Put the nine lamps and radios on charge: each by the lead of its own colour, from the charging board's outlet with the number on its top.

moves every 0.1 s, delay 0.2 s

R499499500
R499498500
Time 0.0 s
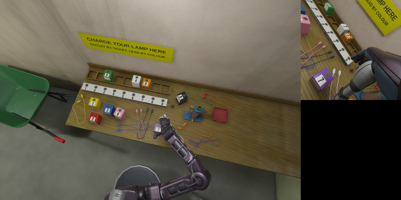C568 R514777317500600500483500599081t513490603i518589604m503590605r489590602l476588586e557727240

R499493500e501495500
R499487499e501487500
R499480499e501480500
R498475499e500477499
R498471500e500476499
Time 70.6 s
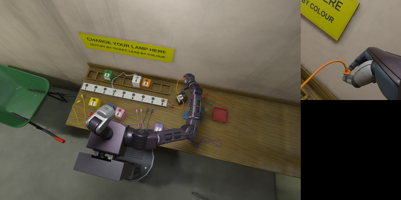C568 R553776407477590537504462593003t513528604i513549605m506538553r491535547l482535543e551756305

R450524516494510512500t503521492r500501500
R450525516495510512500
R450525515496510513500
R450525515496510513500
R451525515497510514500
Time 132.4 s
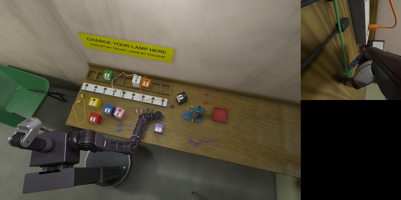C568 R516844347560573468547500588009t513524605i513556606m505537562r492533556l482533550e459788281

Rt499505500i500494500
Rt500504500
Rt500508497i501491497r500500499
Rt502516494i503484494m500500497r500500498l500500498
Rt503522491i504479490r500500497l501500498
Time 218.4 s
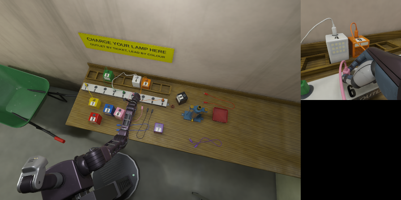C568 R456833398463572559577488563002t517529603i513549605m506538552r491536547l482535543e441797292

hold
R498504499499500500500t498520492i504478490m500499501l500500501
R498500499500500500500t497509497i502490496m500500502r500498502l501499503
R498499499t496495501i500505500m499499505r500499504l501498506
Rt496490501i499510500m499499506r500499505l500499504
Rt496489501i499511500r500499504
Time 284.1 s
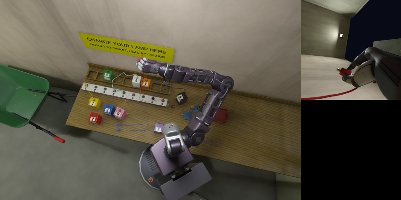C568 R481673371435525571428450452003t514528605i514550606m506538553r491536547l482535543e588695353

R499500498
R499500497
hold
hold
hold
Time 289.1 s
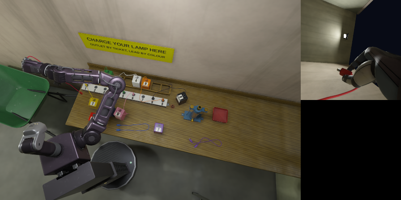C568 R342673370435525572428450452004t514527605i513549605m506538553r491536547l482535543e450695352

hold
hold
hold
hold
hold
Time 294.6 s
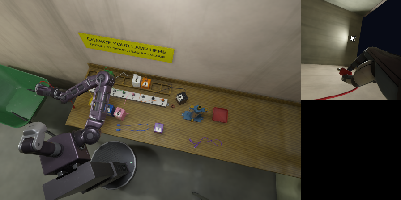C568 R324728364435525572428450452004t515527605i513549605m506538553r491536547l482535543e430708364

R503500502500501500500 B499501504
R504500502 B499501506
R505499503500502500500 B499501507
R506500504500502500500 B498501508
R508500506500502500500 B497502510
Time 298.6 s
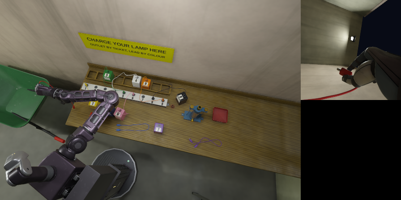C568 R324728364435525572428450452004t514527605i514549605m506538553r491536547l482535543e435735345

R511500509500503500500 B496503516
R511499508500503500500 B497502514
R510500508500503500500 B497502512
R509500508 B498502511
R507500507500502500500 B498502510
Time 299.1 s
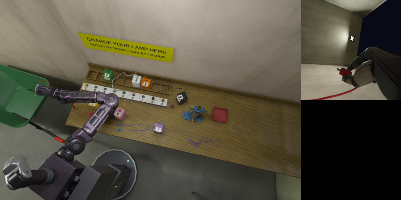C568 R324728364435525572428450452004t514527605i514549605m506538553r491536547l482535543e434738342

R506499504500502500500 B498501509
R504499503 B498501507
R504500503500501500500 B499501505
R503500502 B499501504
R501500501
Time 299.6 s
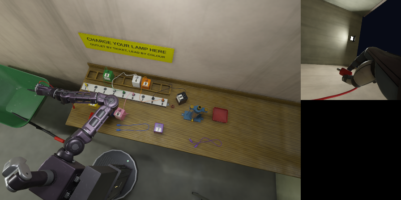C568 R324728364435525572428450452004t514527605i514549605m506538553r491536547l482535543e434739341

hold
hold
hold
Re499511499
Re497517499
Re495520499
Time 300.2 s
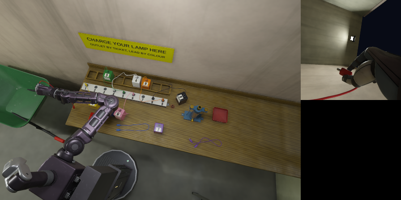C568 R324728365435525571428450452004t514527605i514549605m506538553r491536547l482535543e434741341

Re494519499
Re493521498
Re493525497
Re489526497
Re487528497
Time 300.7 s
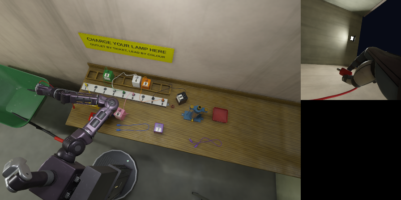C568 R324728365435525572428450452004t514527605i514549605m506538553r491536547l482535543e431751340

Re484530496
Re479533494
Re474535493
Re476530493
R499500498
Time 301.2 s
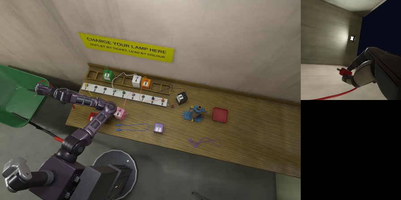C568 R324728365435525572428450452004t514527605i514549605m506538553r491536547l482535543e421767337

hold
hold
R508497509499498499500t501511497i501490497
R516495520497495497500e518483503
R527492531494492495500e520478504
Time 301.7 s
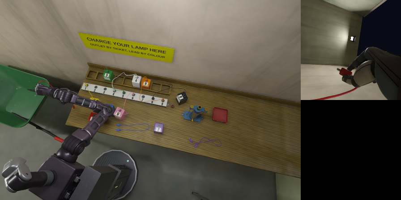C568 R324728364435525571428450452004t514527605i514549605m506538553r491536547l482535543e419770337

R532491533493490494500i502489496
R525493515492488494500t501513496i502487495
R511497490491486493500t501515495i503485494
R496503466491486492500t500514495i502487495
R486507452492488493500t500510497i501490497
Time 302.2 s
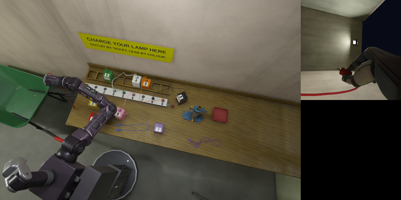C568 R336726376427538557432451446003t515527605i513549605m506538553r491536547l482535543e425761339

R482512447493489493500e504496500
R481515447494490493500t500512496i502488496e504494501
R480520449494490493500t501514495i503486494e502493502
R479522450494490494500t501516494i503484493e499494503
R479525452494489494500t501518493i503482492e499493504
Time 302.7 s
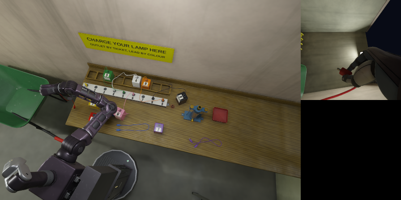C568 R328732350424555535437452438003t515528605i513549606m506538553r491536547l482535543e426758339

R479527453494489493500t501521492i503481491
R479529454494490493500i503480491
R479528455494490493500t502521492i502479490
R482524461495491494500i504480491
R486519469497493496500
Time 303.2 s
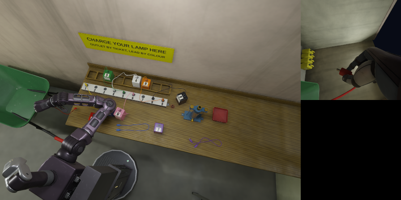C568 R320745328426565518442453433003t514528605i513548605m506538553r491536547l482535543e424751343

R491511482498496498500
R496504492
Rt502518494i503483493
Rt501512496i502489496
Rt501510497i502491497
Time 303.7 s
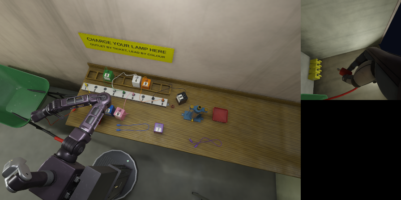C568 R316752318429570509445453431003t514528605i513548605m506538553r491536547l482535543e422743347

hold
hold
R498499499i501490496
hold
hold
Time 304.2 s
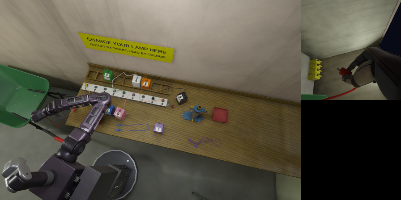C568 R316752318429570509445453431004t515527605i514549605m506538553r491536547l482535543e421743347

hold
hold
R502511503501501500500
R506523508502503499500
R511536513503505499500
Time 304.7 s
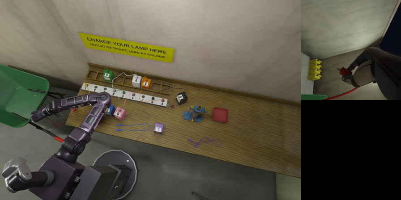C568 R316751318429569509445453431004t515527605i513549605m506538553r491536547l482535543e422744346

R514544517504506499500e521538475
R516549519505507499500e523533472
R516551520505507499500t500510497
R516551520505507499500t500512497i502488496
R516550520505507499500t500514496i502486495
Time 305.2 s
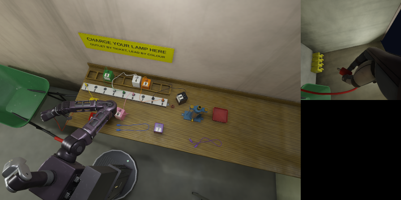C568 R322771327430569519439457433004t515527605i513549605m506538553r491536547l482535543e431762335

R516551520505507498500t500510497i502490497
R516550521504507498500
R516546525505508498500t500511497i502489496
R518541530506509498500t500513496i502486495
R520531538507510497500t500510497i501489496
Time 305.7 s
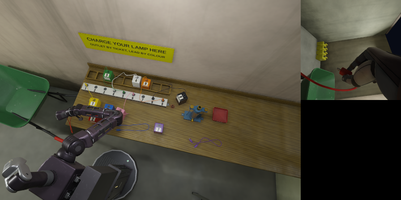C568 R330796338435568532431463438004t514527605i514549605m506538553r491536547l482535543e438772323

R521521544507511497500t501512496i502488495
R520510549508511496500t501514495i503486494
R519503550508511496500t501517494i503484493
R519498551508512496500t501519493i503482493e500492509
R520498551508512496500t502521492i503481491e499493509
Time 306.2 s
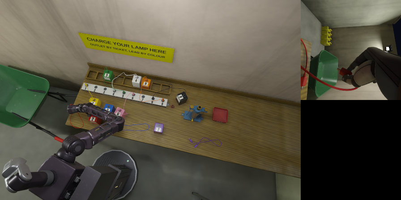C568 R340808360445566551419473447003t514527605i514549605m506538553r491536547l482535543e438775319

R522500550508512496500i504480491e497495509
R523502549507511496500e495498507
R525505549507511495500
R526508547507511495500
R527511546507511495500
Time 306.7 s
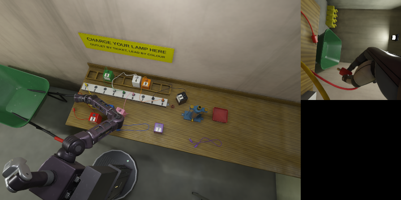C568 R351808386460562568409484461003t515528605i513548605m506538553r491536547l482535543e436773323

R528513545507511495500
R528516544507511494500t501522491
R526520541506510494500
R518527530505508495500
R509531516503505497500
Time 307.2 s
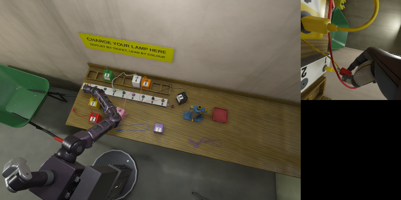C568 R365814410478556580403496477003t514528605i513548605m506538553r491536547l482535543e428777325

R502529505502503498500
R500523500
R499513498t500516495i503486495
Rt499510497i501491497
hold
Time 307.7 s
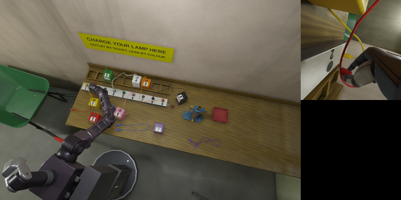C568 R369827416486553584401500483003t514528605i513549605m506538553r491536547l482535543e418784325

Rt500511497i501489497
hold
hold
R500502497503500500500
R501505496506500500500
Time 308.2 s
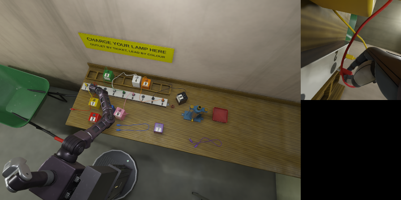C568 R369828416486553584401500483003t513528605i513550606m506538553r491536547l482535543e418784325

R500506496506500500500
R499505498503500501500
R500504499
R501505499499500503500
R501506499499500503500
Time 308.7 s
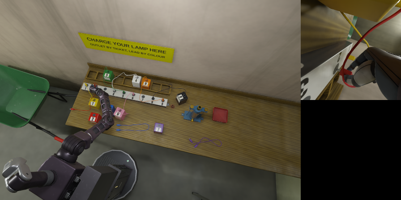C568 R369830415485547587401500483003t513528605i513550606m506538553r491536547l482535543e416787322

R500507499499500504500t501513496i502487495
Rt502515495i503484494
R500505499t503517494i503482493
Rt503519493i503480492
Rt504520493i504478491
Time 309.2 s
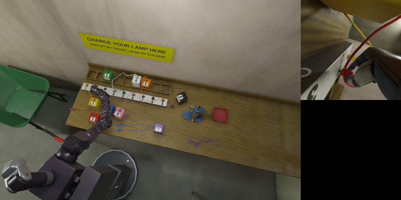C568 R369832416483547586402495483003t511529604i513550606m506538553r491536547l482535543e413788322

Rt504522491i503476489
hold
R501499500
R501495499500500497500
R500491499501500496500
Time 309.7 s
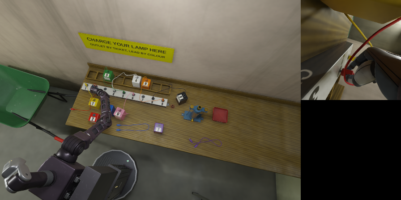C568 R369832416483547586402495483001t510531604i514551606m506538553r491536547l482535543e413788322

R500487499501501496500e515492502
R499487499501501497500e513492503
R499491497
Rt503515495i502481493
Rt503510497i501487495
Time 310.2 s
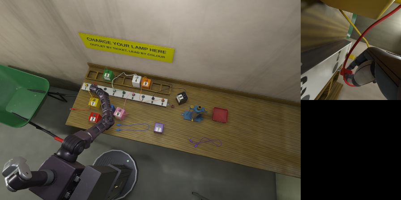C568 R369828416486547587401500484001t511530604i515550606m506538553r491536547l482535543e418786322

Rt503510497
hold
hold
R500498499t503511497i500488496
R499497499t503509498i500490497r500500501
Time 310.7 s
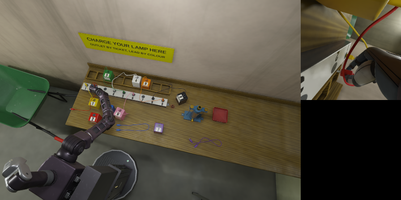C568 R369828416486547587401501484002t511529605i515550606m506538553r491536547l482535543e418786322

R499497499t502508498m500500501l500499501
R499498499t502508498i501491498m500499502r500499502l501499502
Rt502507498i501492498m500499503r500499502
Rr500499502l501500502
Rm500500502
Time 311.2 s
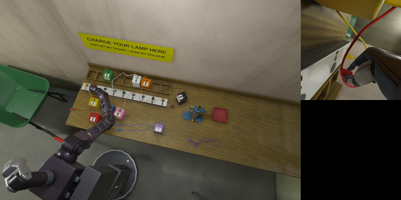C568 R369828416486548587401501484003t511528605i513550606m506537554r491535548l482534544e419785322

Rt501508498r500500501l500500501
hold
R499501499
R499505500501500500500
R498508501
R498507500
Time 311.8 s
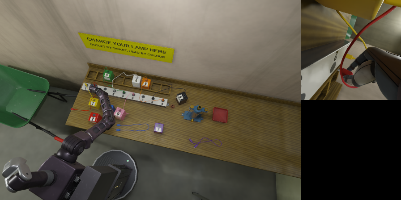C568 R369828416486547587401501484003t512528605i513550606m506537556r491535550l482534545e418786322

R499505499
R500505499500500501500
R500504499500500502500
hold
hold
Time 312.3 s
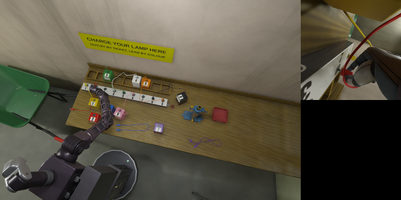C568 R369831416485546587401499483003t511528605i513550606m506537556r491535550l482534545e414787322

hold
R501504499500500502500t503512497i502487496m500500501
R501505499499500503500t503518494i503481493m500500499
R500505499t504524490i505476489r500501498l500500499
Ri505475489m500500498l500501498
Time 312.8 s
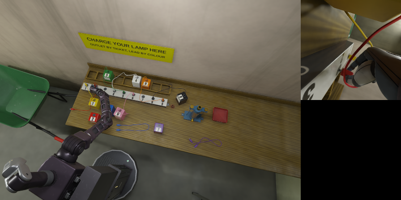C568 R369832416484546587401497483003t511528605i513550606m506537557r491535550l482534546e412788322

R500503499500500500500m500500498
Rm500500498r500500498
Rl500500499
hold
R501503499500500500500t507526489i506471486m500501499r500501499
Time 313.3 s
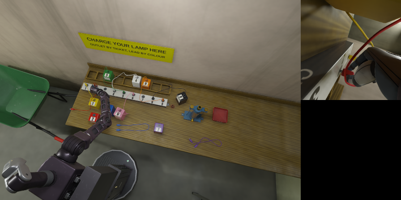C568 R369832416483546587402495483001t509530604i513550607m506537554r491536548l481535544e412788322

R501505499500500502500t507527488i506470485
R501508499501501503500
R502509499501501504500
R503510499501500503500
R503511499501500503500
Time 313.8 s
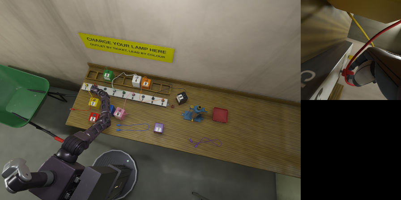C568 R369833416482544588402492484001t508531604i513550607m506538553r492536547l481535543e409789322

R502511500501500503500
hold
R500511499498501500500
R499502502499500499500
hold
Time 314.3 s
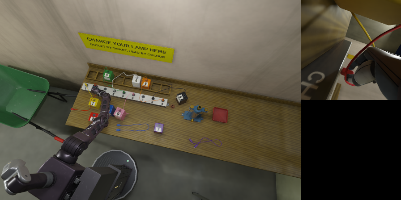C568 R370833416479540589402487482001t511531604i513551607m506538553r492537547l481535543e406788324

hold
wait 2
Rt505525489i505472486r500500501
R501502501t503512495i502484493m500498503r500500502l501499502
Rt502496499i500502498m500497505r500497505l501498506
Rt502489500i499509499m499499508r500498507l501499504
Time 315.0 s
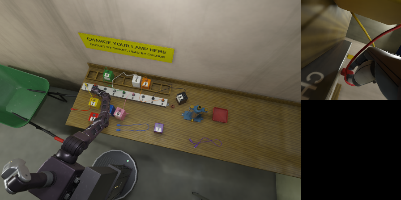C568 R369833416479541589402488482001t510531604i513550607m506538553r492536547l481535543e407789323

Rt503488500i500510499l500499503
Rt502488501i500509500r500500504l500500501
Rt502492500i500503500m500500502l500500501
Rm500500501l500500501
Rt501497500l500500501
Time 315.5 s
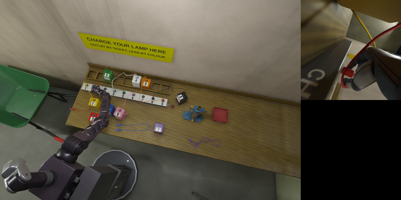C568 R370833417479540589402488482018t513518604i513561605m505536561r492534555l482533548e407789323

Rl500500501
R500501498t500499500i500499500
R501492495t500501500l501500501
R503481491
R502463486500499500500t500502500
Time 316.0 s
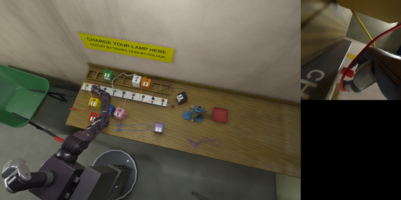C568 R370833416479541589402488482020t513516604i513560605m505536562r492534555l482533549e408789322

R499451481499496499500t500502500
R493444480497492499500e549475499
R488444481495489498500t499502500
R479450479494485497500
R472460475493483496500
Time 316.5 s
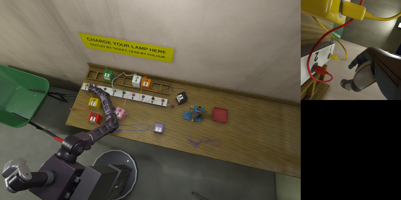C568 R368808407471546584404490472017t513518604i513560605m505536562r492534556l482533550e430782319

R464474469493482496500
R459488464493483495500e502480516
R457501462493483495500e495486516
R458509463494483494500e489491517
R465516470495485495500e485499513
